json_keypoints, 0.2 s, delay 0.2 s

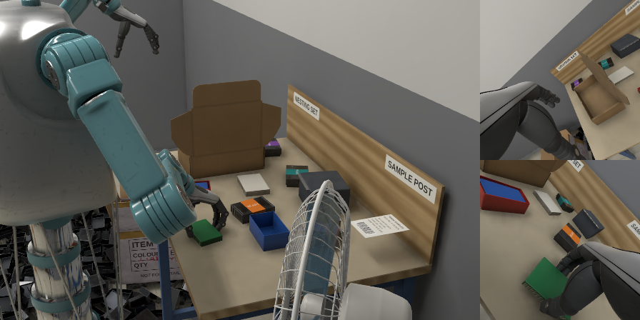R 322 -187 19, 0 0 -100, 100 -7 0, 55, tips 15 10 125, 21 80 125, 4 80 125. L 383 273 373, 0 0 -100, -99 14 0, 96, tips 15 12 123, 21 -106 124, 4 -106 125. Base. Camera -270 -1186 713, 53 75 -40, 82 -58 0
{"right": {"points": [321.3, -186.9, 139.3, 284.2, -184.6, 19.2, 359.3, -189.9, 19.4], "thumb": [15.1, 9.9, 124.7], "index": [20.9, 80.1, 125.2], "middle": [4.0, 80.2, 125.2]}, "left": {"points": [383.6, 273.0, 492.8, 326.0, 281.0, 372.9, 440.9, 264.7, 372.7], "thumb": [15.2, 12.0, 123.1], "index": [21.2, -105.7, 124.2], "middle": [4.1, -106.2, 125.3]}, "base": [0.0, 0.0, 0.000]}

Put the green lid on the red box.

{"right": {"points": [321.3, -186.8, 144.8, 292.6, -185.1, 24.7, 350.8, -189.2, 24.9], "thumb": [17.0, 40.4, 118.5], "index": [20.9, 62.4, 122.1], "middle": [4.0, 68.6, 123.1]}}
